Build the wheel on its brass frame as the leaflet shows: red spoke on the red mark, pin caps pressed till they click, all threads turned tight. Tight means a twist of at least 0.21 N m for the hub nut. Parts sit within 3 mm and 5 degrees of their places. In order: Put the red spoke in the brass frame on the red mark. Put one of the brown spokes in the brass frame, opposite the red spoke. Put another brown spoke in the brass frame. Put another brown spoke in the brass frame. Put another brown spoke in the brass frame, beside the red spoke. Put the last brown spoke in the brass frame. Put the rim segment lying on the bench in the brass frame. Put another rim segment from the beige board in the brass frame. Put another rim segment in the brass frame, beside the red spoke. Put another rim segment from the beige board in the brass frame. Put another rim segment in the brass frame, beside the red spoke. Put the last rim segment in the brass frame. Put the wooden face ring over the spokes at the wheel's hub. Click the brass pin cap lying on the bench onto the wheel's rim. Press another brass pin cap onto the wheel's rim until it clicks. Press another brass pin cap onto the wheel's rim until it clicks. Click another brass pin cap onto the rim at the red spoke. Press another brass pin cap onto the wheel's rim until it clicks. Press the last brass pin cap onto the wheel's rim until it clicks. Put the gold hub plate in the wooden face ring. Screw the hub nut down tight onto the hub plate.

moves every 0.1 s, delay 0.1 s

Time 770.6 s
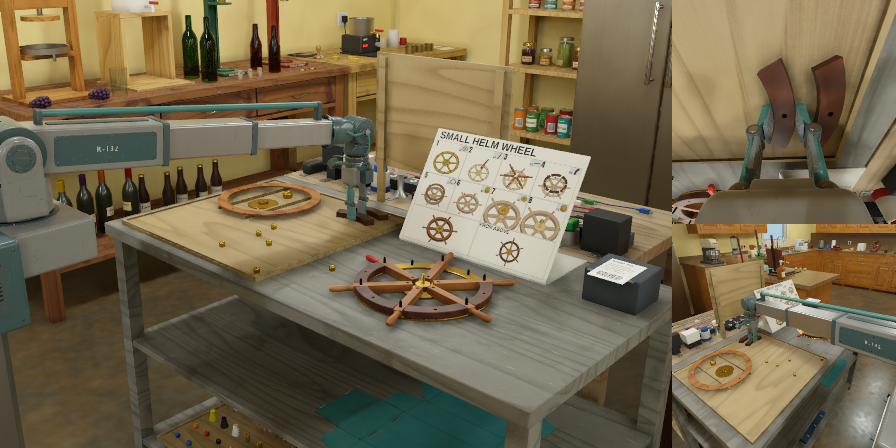C520 R514673748500600500570500571028e494614733

R500481499
R502471493500498500500
R504467483500495500500
R508471464500489501500
R511479447500484501500
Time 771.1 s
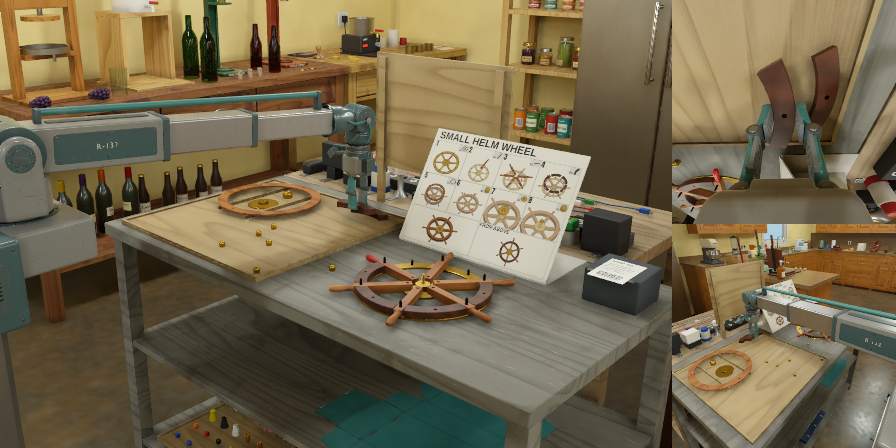C520 R515662743500600500566500575028e495605728

R515488433500480500500
R517495426500478500500
R521498424500477500500
R524499423500477500500
R528500424499476500500
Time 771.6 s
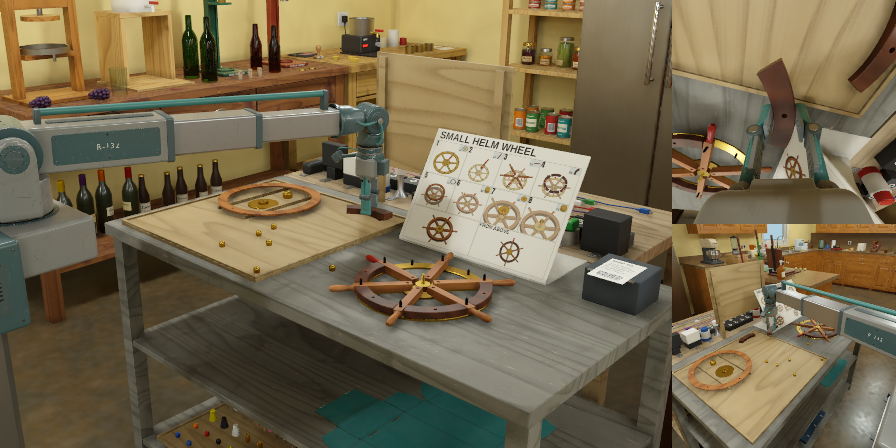C520 R522659715500600500542500591028e499602706

R531500425499476500500
R533501429499477500500
R533501435500479500500
R529502445500482499500
R525503455500485499500
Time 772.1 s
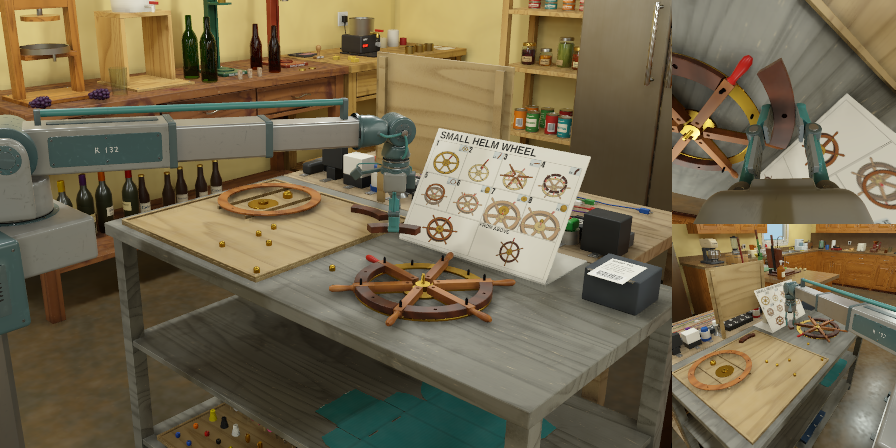C520 R537660682500600501507499600028e514602674

R520507463499488500500
R517511469499490500500
R512517478500492500500
R507520486
R503518494
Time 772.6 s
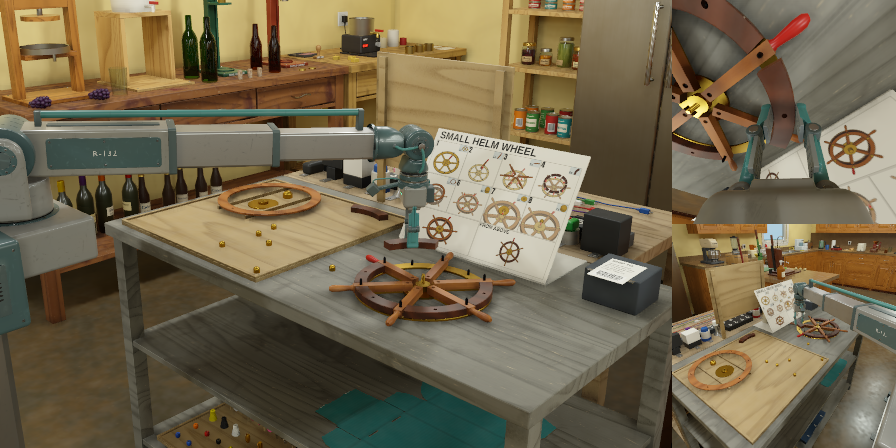C520 R544664670500600500493500600028e519605665

R501513498
R500507500
R500504500
hold
hold
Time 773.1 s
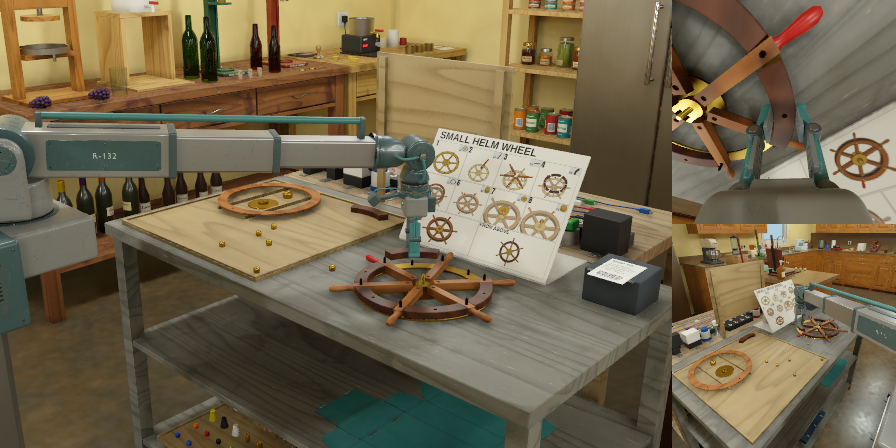C520 R544669670500600500492500600028e520610663

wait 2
R500501500
R500503500
R500505500
R500506500
R500506499
